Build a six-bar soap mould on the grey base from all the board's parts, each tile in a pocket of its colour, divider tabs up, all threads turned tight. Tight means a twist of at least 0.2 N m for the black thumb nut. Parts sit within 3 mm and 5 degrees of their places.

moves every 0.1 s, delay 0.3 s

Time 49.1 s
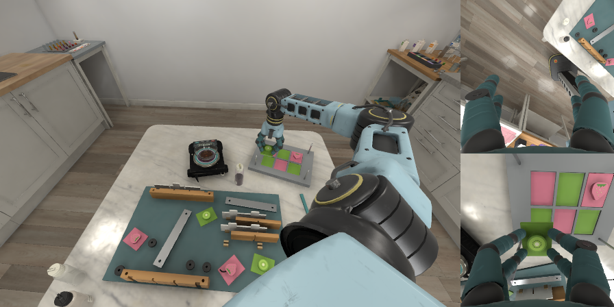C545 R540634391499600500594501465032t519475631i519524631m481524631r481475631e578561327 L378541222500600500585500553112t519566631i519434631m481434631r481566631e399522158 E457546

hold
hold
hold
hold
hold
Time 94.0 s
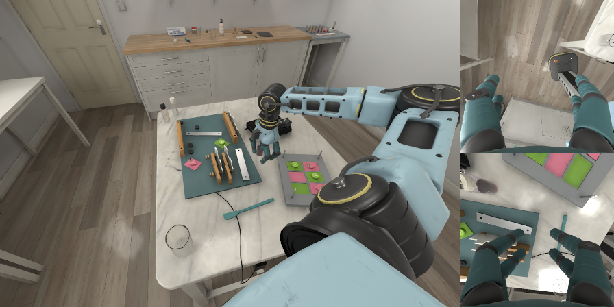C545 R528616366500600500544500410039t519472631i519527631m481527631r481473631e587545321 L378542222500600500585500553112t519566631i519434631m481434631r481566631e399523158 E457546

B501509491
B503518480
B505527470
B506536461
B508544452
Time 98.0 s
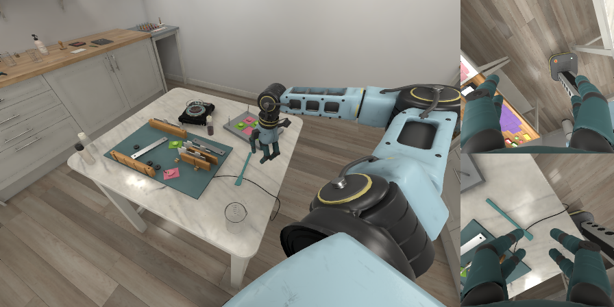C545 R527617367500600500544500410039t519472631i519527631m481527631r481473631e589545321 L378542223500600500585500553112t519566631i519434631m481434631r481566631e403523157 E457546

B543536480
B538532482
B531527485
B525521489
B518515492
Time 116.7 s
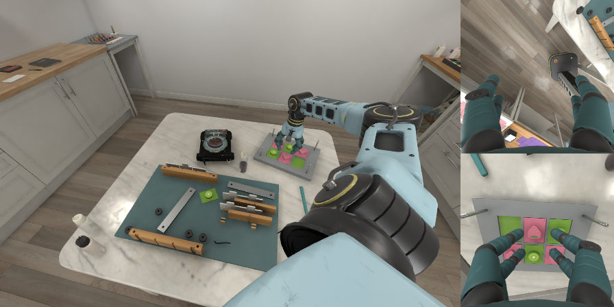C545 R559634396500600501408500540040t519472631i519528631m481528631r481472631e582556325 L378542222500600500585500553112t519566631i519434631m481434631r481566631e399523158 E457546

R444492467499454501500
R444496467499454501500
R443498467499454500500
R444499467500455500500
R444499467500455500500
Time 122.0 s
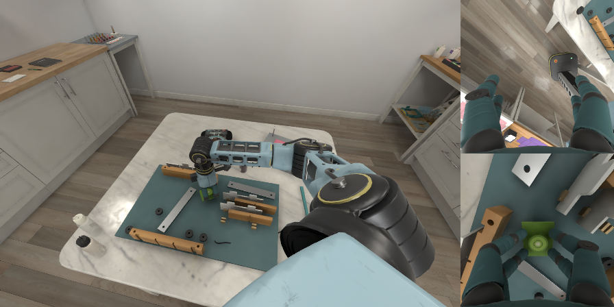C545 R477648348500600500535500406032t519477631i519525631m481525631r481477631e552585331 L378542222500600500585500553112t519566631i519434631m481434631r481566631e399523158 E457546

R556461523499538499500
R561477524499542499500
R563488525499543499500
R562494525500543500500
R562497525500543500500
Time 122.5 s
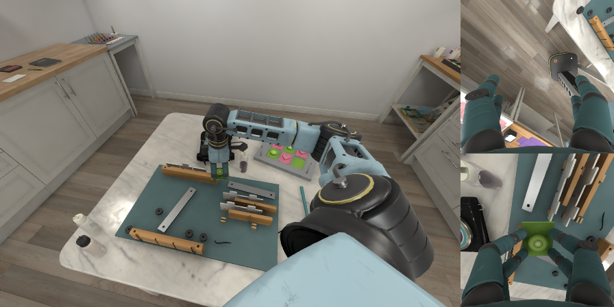C545 R491623354499600500502500400032t519477631i519525631m481525631r481477631e565573332 L378542222500600500585500553112t519566631i519434631m481434631r481566631e399523158 E457546

R562498525500543499500
R562498525500543499500
R562498525500543499500
R562498524500543500500
R562498524501543500500
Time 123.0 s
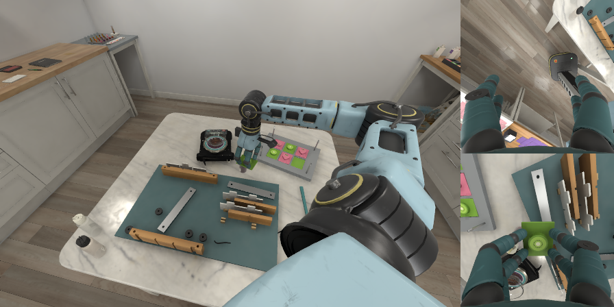C545 R516621365499600500443500418032t519477631i519525631m481525631r481477631e582555326 L378542222500600500585500553112t519566631i519434631m481434631r481566631e399523158 E457546

R562499525501543500500
R562500525500543499500
R561501525500543499500
R561506524500542499500
R561514524501542499500
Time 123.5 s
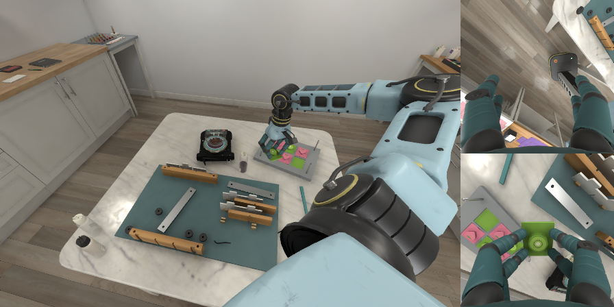C545 R542621376499600500406499466032t519477631i519525631m481525631r481477631e587539319 L378542223500600500585500553112t519566631i519434631m481434631r481566631e399523158 E457546

R558530522501540499500
R552545520501536499500
R537556513500526499500
R522559507500515499500
R510550502
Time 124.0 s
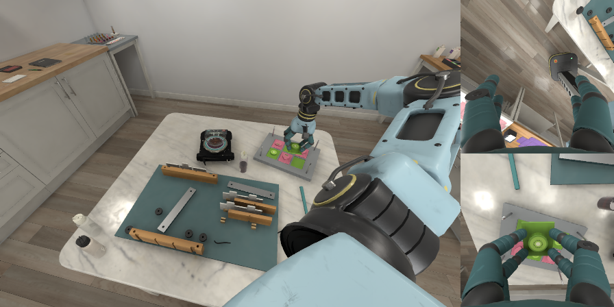C545 R567625386499600500404500526032t519477631i519525631m481525631r481477631e587539319 L378542223500600500585500553112t519566631i519434631m481434631r481566631e399523158 E457546

R503538500501502499500
R500522498
hold
hold
hold
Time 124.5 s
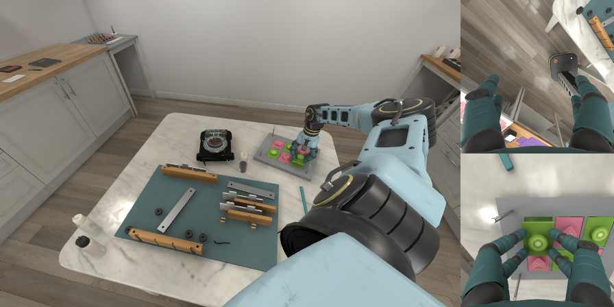C545 R577646390500600499413500549032t519477631i519525631m481525631r481477631e584554323 L378542223500600500585500553112t519566631i519434631m481434631r481566631e399523158 E457546

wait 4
R499498499
hold
hold
R500499499
hold
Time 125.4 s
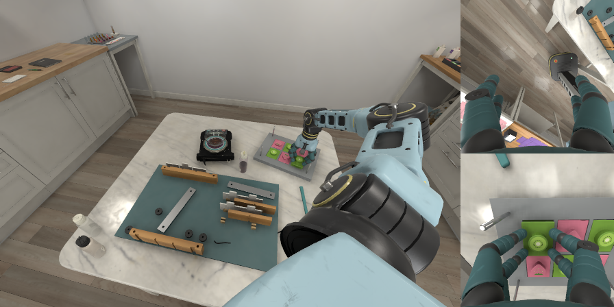C545 R576649390500600500413500549032t519477631i519525631m481525631r481477631e584556324 L378542223500600500585500553112t519566631i519434631m481434631r481566631e399523158 E457546

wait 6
R501502499
R501504499
R501505499
R500505499
R500505499
R500504499
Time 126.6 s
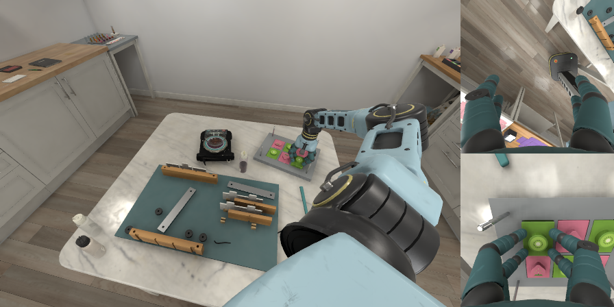C545 R576650390500600500413500549032t519477631i519525631m481525631r481477631e583556324 L378542223500600500585500553112t519566631i519434631m481434631r481566631e399523158 E457546

hold
hold
hold
Rt500513496m500479493r500520493
Rt500509497i500484495m500484495r500514495
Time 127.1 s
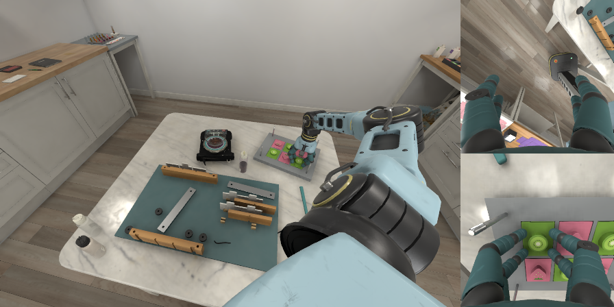C545 R576652390500600500413500549033t519477631i519525631m481525631r481477631e583558324 L378542223500600500585500553112t519566631i519434631m481434631r481566631e399523158 E457546

Rt500501499i500494498m500494498r500504498
Rt500496500i500501500m500501500r500496500
Rt500496500i500502500m500503500r500496500
Rt500496500i500503500r500495500
Rr500497500
Rm500501500r500499500
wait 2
R500488499
R499475498
R497454498500494500500
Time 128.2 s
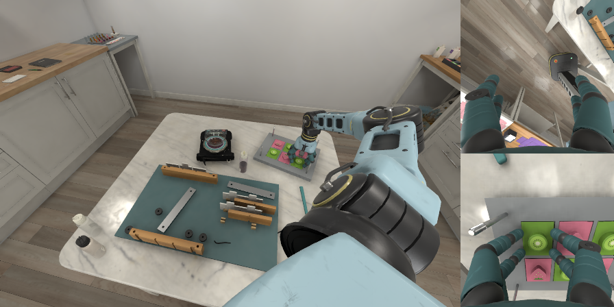C545 R577652390500600500413500549040t519472631i519528631m481527631r481472631e583558324 L378542223500600500585500553112t519566631i519434631m481434631r481566631e399523158 E457546

R492440496500487501500
R484439493500474501500
R476448491500462500500e508473490
R471462490500453500500
R469473490499449500500
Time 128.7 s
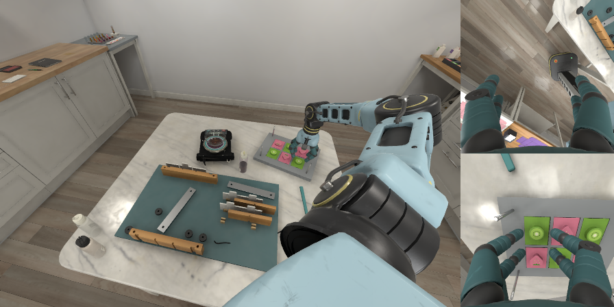C545 R575640390500600500410500544040t519472631i519528631m481527631r481472631e585549322 L378542222500600500585500553112t519566631i519434631m481434631r481566631e399523158 E457546

R468482489499449500500
R468487490499449500500
R468491490500449500500
R468494489500449501500
R468496489500449501500
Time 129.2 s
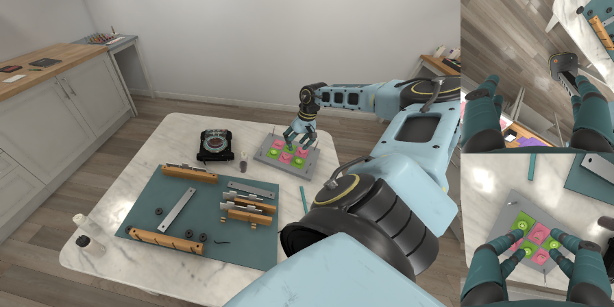C545 R564624387500600500401500483040t519472631i519528631m481527631r481472631e588541319 L378542223500600500585500553112t519566631i519434631m481434631r481566631e399522158 E457546

R468498490500449500500
R468499490500449500500
R468499490500449500500
R469499490500449500500
R469499489500449500500
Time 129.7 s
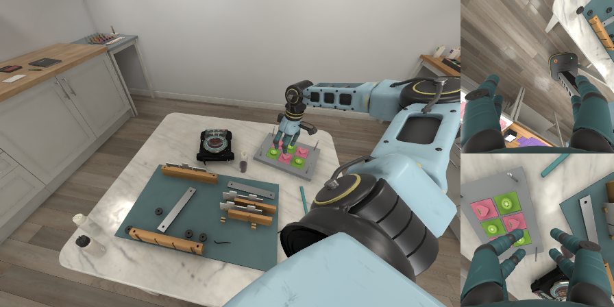C545 R551621383500600500438500421040t519472631i519528631m481527631r481472631e587542320 L378542223500600500585500553112t519566631i519434631m481434631r481566631e399522158 E457546

R468499489500449501500
R468500489500448501500
R468499490500449500500
R469499490500449500500
R469499490500449500500
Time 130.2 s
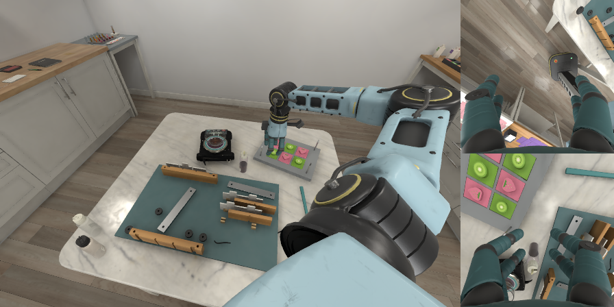C545 R538621379500600500508500400040t519472631i519528631m481527631r481472631e585547322 L378542223500600500585500553112t519566631i519434631m481434631r481566631e399523158 E457546

R469500490500449500500
R468500490500449500500
R468499490500449501500
R468499490500449501500
R468499489500449501500
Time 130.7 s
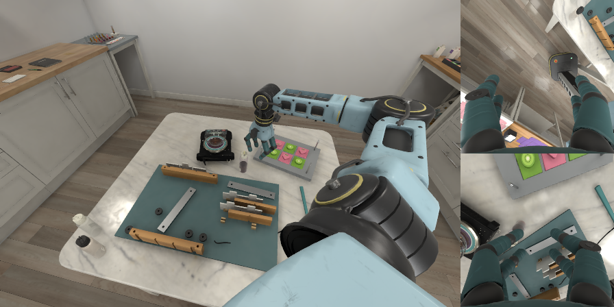C545 R524621375500600500573500431040t519472631i519528631m481527631r481472631e582555326 L378542222500600500585500553112t519566631i519434631m481434631r481566631e399523158 E457546

R469500489500449500500
R469501489500448500500e480515509
R468503490500448500500
R468504490501449501500
R468507490500449501500
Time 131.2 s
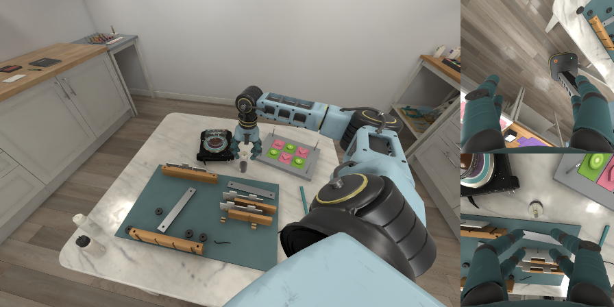C545 R511621371500600500600500498040t519472631i519528631m481527631r481472631e575564329 L378542222500600500585500553112t519566631i519434631m481434631r481566631e399523158 E457546

R469509490500449501500
R469514490500449500500
R470520490501450500500
R473530491501455500500
R478537493500463501500
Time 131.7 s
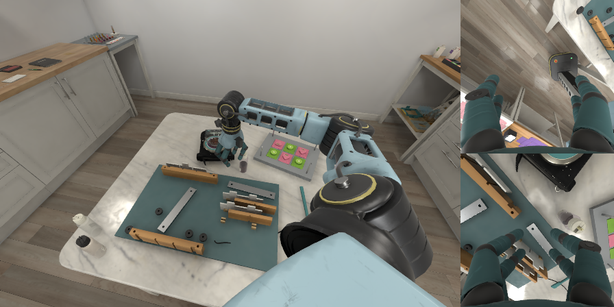C545 R498624368500600500575500566040t519472631i519528631m481527631r481472631e566570333 L378542222500600500585500553112t519566631i519434631m481434631r481566631e399523158 E457546

R486536495500476501500
R493530497
R498518498
R500509499
R501503499500499500500
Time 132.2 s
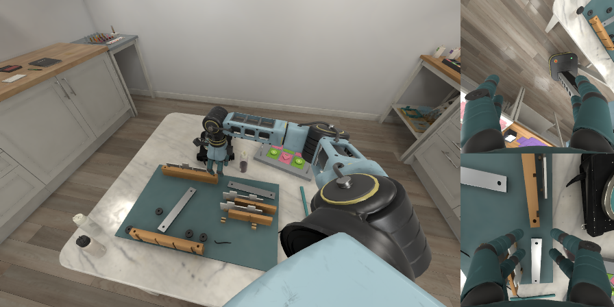C545 R487636365500600500525500597040t519472631i519528631m481527631r481472631e557577334 L378542222500600500585500553112t519566631i519434631m481434631r481566631e399523158 E457546

hold
hold
hold
R501505499t500501500i500498500m500498500r500502500
R502511498t500505499i500491498m500491498r500509498
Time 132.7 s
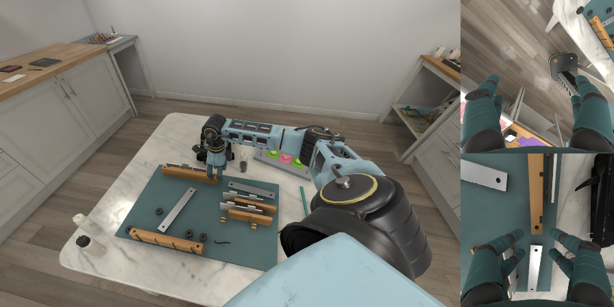C545 R486641364500600500521500598040t519472631i519528631m481527631r481472631e556578333 L378542222500600500585500553112t519566631i519434631m481434631r481566631e399523158 E457546

R502517498t500501501i500497500m500497500r500503500
R502520499t500506499i500491498m500490498r500510498
R501518499t500500501i500502501m500502501r500498501
R501515499m500503501
hold
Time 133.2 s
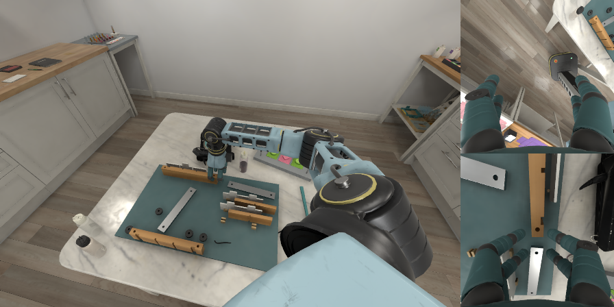C545 R486644364500600500520500598033t519474631i519523630m481523630r481477630e556579333 L378542222500600500585500553112t519566631i519434631m481434631r481566631e399523158 E457546

R501504499
hold
hold
hold
hold
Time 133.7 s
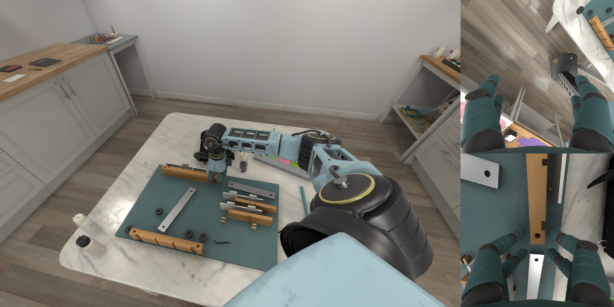C545 R486649364500600500521500598033t519475631i519524631m481524631r481476631e555581332 L378542222500600500585500553112t519566631i519434631m481434631r481566631e399523158 E457546

hold
R501500500
hold
hold
R501499500
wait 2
Rt500505500i500495500m500495500r500505500
hold
R501500499t500506500i500495500m500495500r500505500
Rt500505500i500495500m500495500r500505500
Rt500505500i500495500m500495500r500505500
Rt500506500i500495500m500495500r500505500
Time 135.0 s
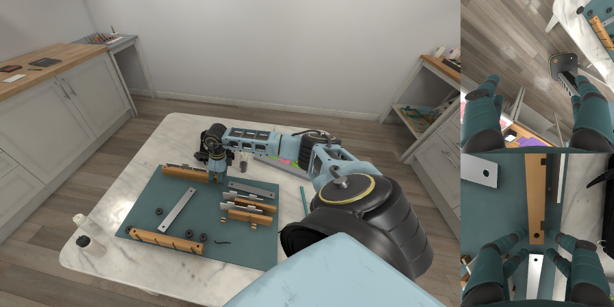C545 R487649364500600500521500598027t519478631i519521631m481522631r481478631e555581332 L378542222500600500585500553112t519566631i519434631m481434631r481566631e399523158 E457546

Rt500503500i500498500m500495500r500505500
Rt500500499i500500499m500495500r500505500
Ri500500499m500495500r500505500
Rm500495500r500505500
Rm500495500r500505500
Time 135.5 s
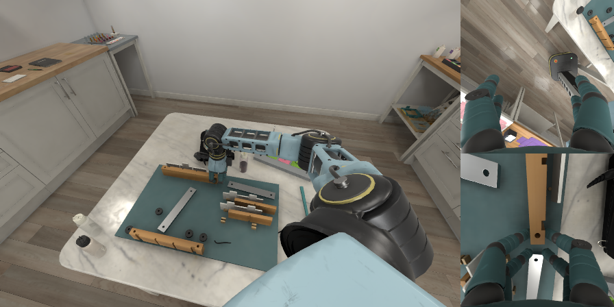C545 R487649364500600500521500598017t519484632i519518632m481515631r481485631e555581332 L378542222500600500585500553112t519566631i519434631m481434631r481566631e399523158 E457546

Rm500495500r500505500
Rt500499500m500495500r500505500
Rt500508497i500486495m500488494r500512494
Rt500518492i500473487m500476484r500524484
Rt500525487i500465479m500467474r500533474
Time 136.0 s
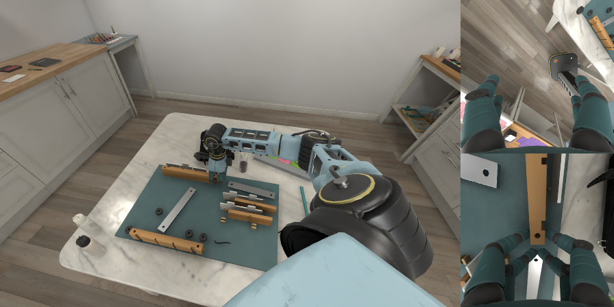C545 R487650364500600500521500598019t519483631i519518631m481508631r481492631e555581332 L378542222500600500585500553112t519566631i519434631m481434631r481566631e399523158 E457546

Rt500523488m500468476r500532476
hold
Rr500531477
hold
hold
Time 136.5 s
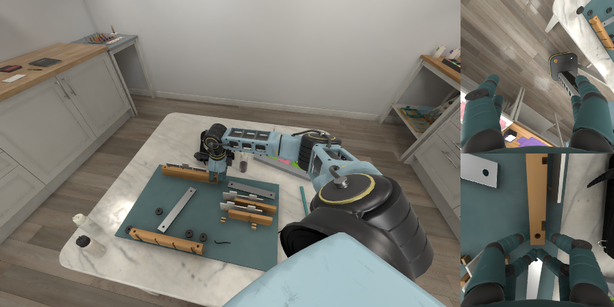C545 R487650364500600500521500598014t519486629i519515630m481505630r481495630e555581332 L378542222500600500585500553112t519566631i519434631m481434631r481566631e399523158 E457546

R505499496500498500500
R509499492500495500500
R513499489500493500500
R515499487500492500500
R514499488500493500500
R511499490500494500500
R507499493
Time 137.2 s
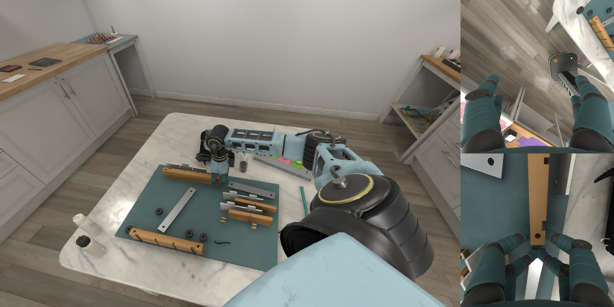C545 R489649362500600500515500599014t519486629i519515630m481505630r481495630e558580332 L378542222500600500585500553112t519566631i519434631m481434631r481566631e399523158 E457546

hold
hold
hold
Rt500517493i500473486m500475484r500525484
Rt500506498i500490497m500491496r500509496
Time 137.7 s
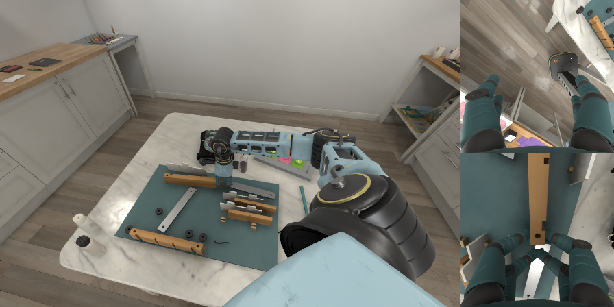C545 R493649359500600500509500600014t519486629i519515630m481505630r481495630e562578331 L378542222500600500585500553112t519566631i519434631m481434631r481566631e399523158 E457546

Rt500499500i500501500m500501500r500499500
Rt500497500i500503500m500503500r500497500
Rt500495500i500505500m500505500r500495500
Rt500488500i500511500m500516500r500484500
Rt500490501i500509500m500516500r500484500
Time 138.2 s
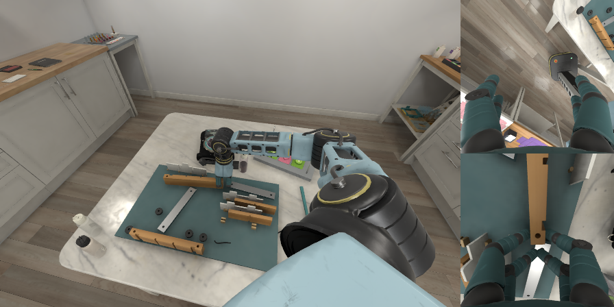C545 R493649359500600500509500600017t519484630i519517631m481507631r481493631e562578331 L378542222500600500585500553112t519566631i519434631m481434631r481566631e399523158 E457546

Rt500496501i500503500m500513500r500487500
hold
hold
hold
hold
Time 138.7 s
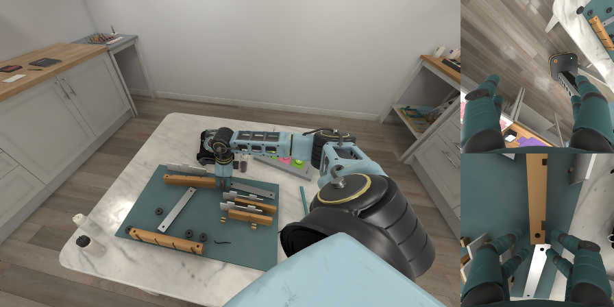C545 R493649359500600500509500600036t519474631i519526631m481523631r481477631e562578331 L378542222500600500585500553112t519566631i519434631m481434631r481566631e399523158 E457546

R501491499
R500480499
R493466500
R484459501
R467463503
R453473505
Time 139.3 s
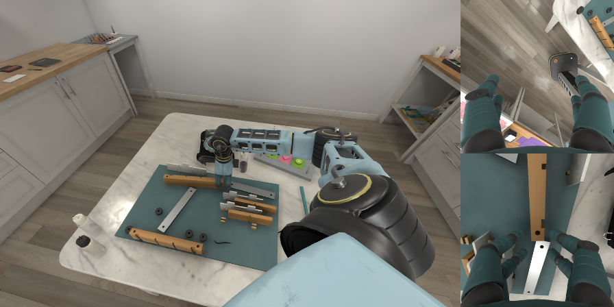C545 R492646359500600500509500600034t519475631i519525631m481525631r481476631e563577331 L378542222500600500585500553112t519566631i519434631m481434631r481566631e399523158 E457546

R443486505
R440495505
R444505504
R453513503
R469517502
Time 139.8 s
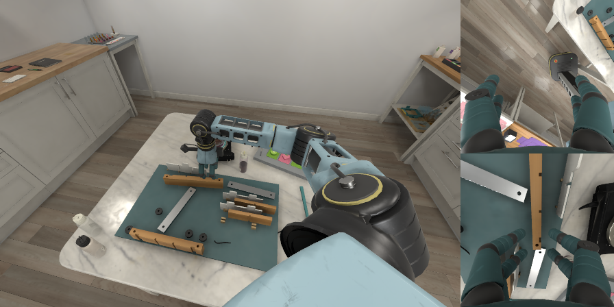C545 R476634361500600500509500600034t519475631i519525631m481525631r481476631e551578335 L378542222500600500585500553112t519566631i519434631m481434631r481566631e399523158 E457546

R485518501501500501500
R495513500
hold
hold
hold
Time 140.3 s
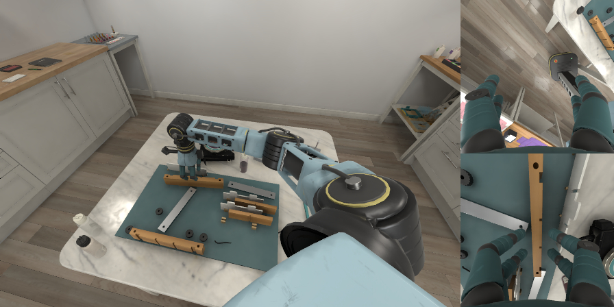C545 R461639362501600500509500600034t519475631i519525631m481525631r481476631e533581334 L378542222500600500585500553112t519566631i519434631m481434631r481566631e400523158 E457546

hold
R501506499
R501511499
R501517499
R501520499
R501519500
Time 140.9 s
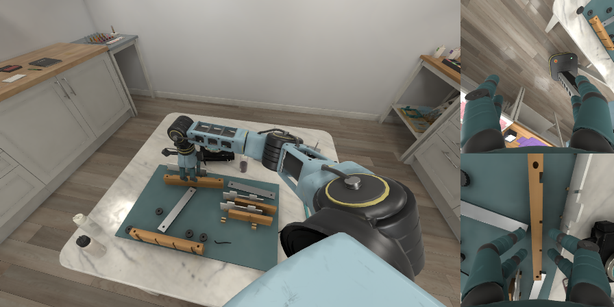C545 R461641362500600500509500600034t519475631i519525631m481525631r481476631e532582334 L378542222500600500585500553112t519566631i519434631m481434631r481566631e400523158 E457546

R501515499
R501509499
R501504499
hold
hold
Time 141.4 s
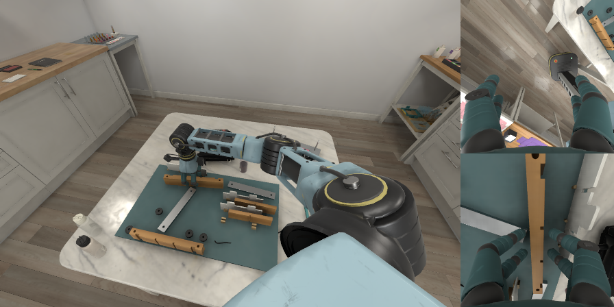C545 R461648362500600500509500600034t519475631i519525631m481525631r481476631e531584332 L378542222500600500585500553112t519566631i519434631m481434631r481566631e400523158 E457546

hold
Rt500505500i500496500m500496500r500504500
hold
Rt500505500i500496500m500496500
Rt500505500i500496500m500496500r500504500
Rt500505500i500496500m500496500r500504500
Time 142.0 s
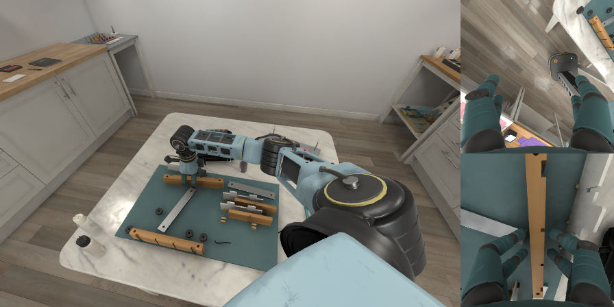C545 R461650362500600500509500600030t519477631i519523631m481523631r481477631e531584332 L378542222500600500585500553112t519566631i519434631m481434631r481566631e399523158 E457546

Rt500505500i500496500m500496500
Rt500502500i500496500m500496500r500504500
Rt500499500i500496500m500499500r500504500
Ri500501500m500501500
Rt500506498i500493498m500493498r500506498
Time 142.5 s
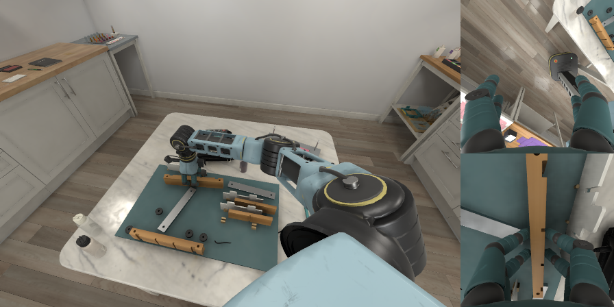C545 R461649362500600500509500600018t519484631i519518631m481518631r481482631e531584332 L378542222500600500585500553112t519566631i519434631m481434631r481566631e399523158 E457546

Rt500516494i500479491m500478491r500520491
Rt500523488i500467481m500466481r500532481
Rt500524487i500465478m500465478r500534479
Rt500523488
Rm500466479
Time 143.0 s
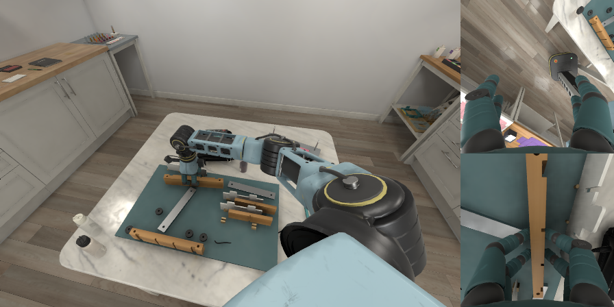C545 R461650362500600500509500600015t519485631i519516631m481516631r481485630e531584332 L378542222500600500585500553112t519566631i519434631m481434631r481566631e399523158 E457546

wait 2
R502488500
R502475500
R506455501
R512439502500501500500e513484509
R525431505500503500500
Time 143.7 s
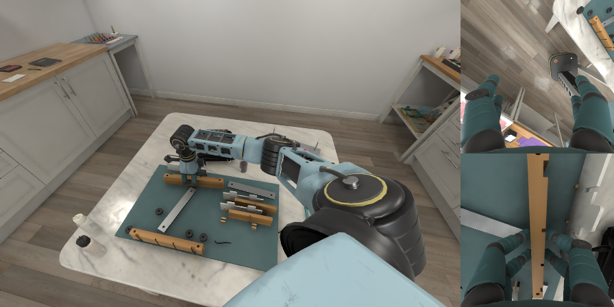C545 R461648362500600500509500600014t519486630i519516630m481515630r481486630e531584332 L378542222500600500585500553112t519566631i519434631m481434631r481566631e400523158 E457546

R538433509500505500500
R555446514500507500500
R567460517500508500500
R576476519499509499500
R581488520499510499500
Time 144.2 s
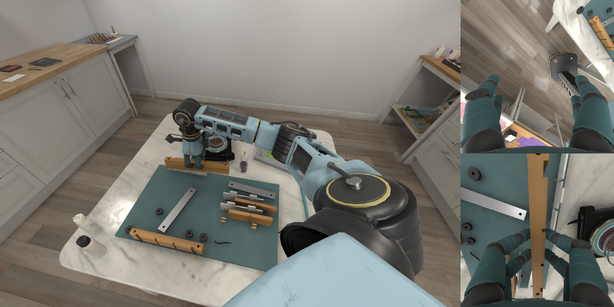C545 R469624364499600501513499599014t519486630i519516630m481515630r481486630e539578336 L378542222500600500585500553112t519566631i519434631m481434631r481566631e400523158 E457546

R583495521499510499500
R583498521500510499500
R583498521500510499500
R582498520500510499500
R582498520500510500500
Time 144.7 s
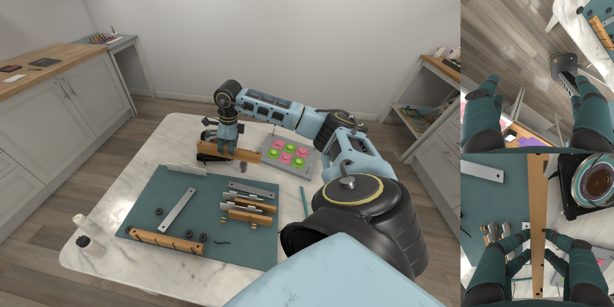C545 R500616372499600500526500597014t519486630i519516630m481515630r481486630e564568334 L378542222500600500585500553112t519566631i519434631m481434631r481566631e399523158 E457546

R581499520500510500500
R581502520500510499500
R578506520500509499500
R569515517500508499500
R556523514501507499500
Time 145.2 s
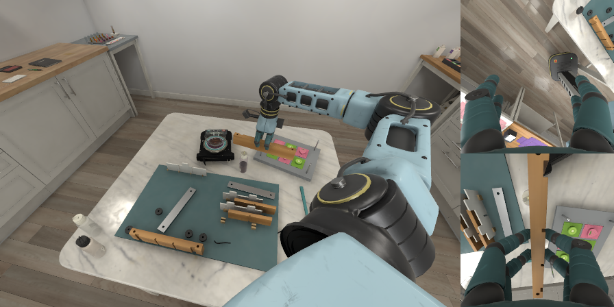C545 R533617381499600500539501592014t519486630i519516630m481515630r481486630e583552325 L378542222500600500585500553112t519566631i519434631m481434631r481566631e399523158 E457546

R536526508
R518524503
R506516500
hold
R500502498
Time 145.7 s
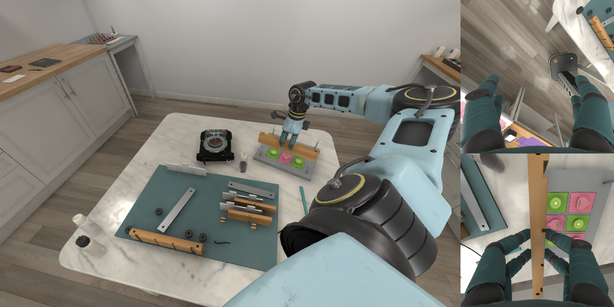C545 R557625388500600500548500588014t519486630i519516630m481515630r481486630e587545321 L378542223500600500585500553112t519566631i519434631m481434631r481566631e399523158 E457546

hold
hold
hold
hold
hold
R499498498
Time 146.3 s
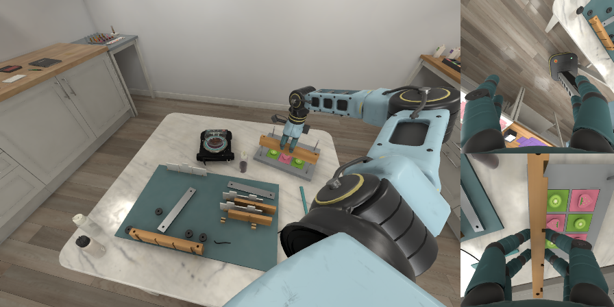C545 R558628388500600500548500588014t519486630i519516630m481515630r481486630e586546321 L378542222500600500585500553112t519566631i519434631m481434631r481566631e399523158 E457546

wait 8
R500501498
R500503498
R500505498
R500505499
R500505499
R500505499
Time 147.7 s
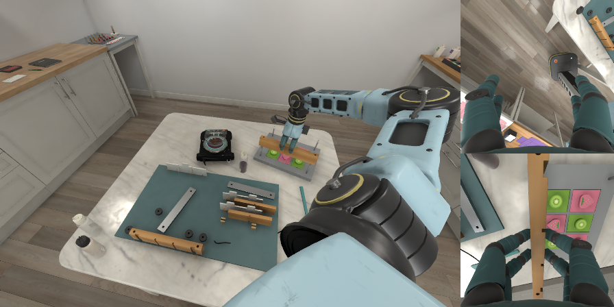C545 R557629387500600500548500588014t519486630i519516630m481515630r481486630e586546321 L378542222500600500585500553112t519566631i519434631m481434631r481566631e399523158 E457546

R500504499
hold
Rt500522489i500465478m500465478r500532480
hold
hold
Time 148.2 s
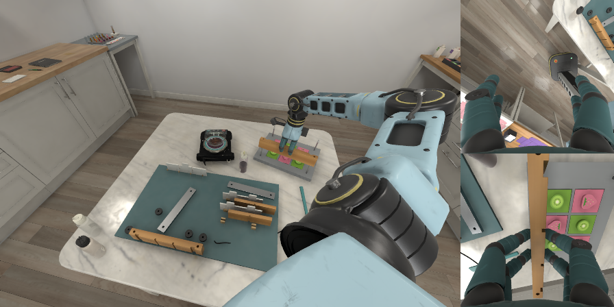C545 R557631387500600500548500588014t519486630i519516630m481515630r481486630e586548322 L378542222500600500585500553112t519566631i519434631m481434631r481566631e399523158 E457546

R500503498
R500508498
R500515498
R500519498
R500522498
R500522498
